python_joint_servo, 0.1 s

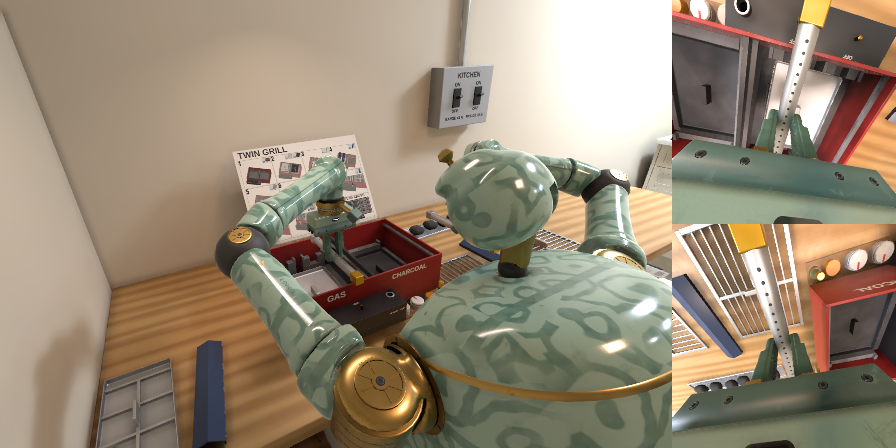R joints 133 60 -92 117 142 -119 98, 485 -273 181, 21 0 -98, 0 100 0, 19. L joints 122 20 -87 81 149 -125 108, 556 80 165, -2 -1 -100, -2 100 -1, 19. Torso joints 192. Base. Camera -125 395 606, 82 -39 -43, -45 -89 -4
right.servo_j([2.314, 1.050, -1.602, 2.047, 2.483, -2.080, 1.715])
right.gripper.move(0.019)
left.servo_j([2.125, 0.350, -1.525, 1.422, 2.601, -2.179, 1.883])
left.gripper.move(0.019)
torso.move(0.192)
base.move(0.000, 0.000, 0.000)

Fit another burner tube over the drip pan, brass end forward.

right.servo_j([2.314, 1.051, -1.601, 2.047, 2.484, -2.080, 1.714])
right.gripper.move(0.000)
left.servo_j([2.114, 0.334, -1.513, 1.407, 2.578, -2.169, 1.864])
left.gripper.move(0.000)
